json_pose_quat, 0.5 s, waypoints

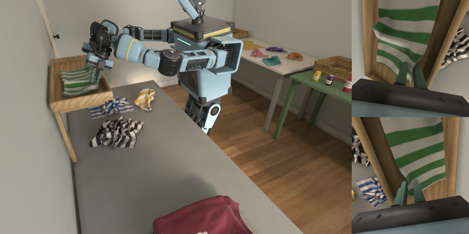R 656 -115 1183, 45 0 -89, 89 1 45, 16. L 656 108 1185, 45 0 -89, -89 0 -45, 16. Base. Camera 715 1145 1611, -36 -75 -56, -90 44 0
{"right": {"position": [0.656, -0.115, 1.183], "rotation": [0.166, 0.684, 0.691, 0.164], "gripper": 0.016}, "left": {"position": [0.656, 0.108, 1.185], "rotation": [0.161, -0.689, 0.687, -0.164], "gripper": 0.016}, "base": [0.000, 0.000, 0.000]}

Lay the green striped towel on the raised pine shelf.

{"right": {"position": [0.650, -0.114, 1.209], "rotation": [0.150, 0.688, 0.695, 0.145]}, "left": {"position": [0.649, 0.109, 1.211], "rotation": [0.142, -0.693, 0.691, -0.148]}}
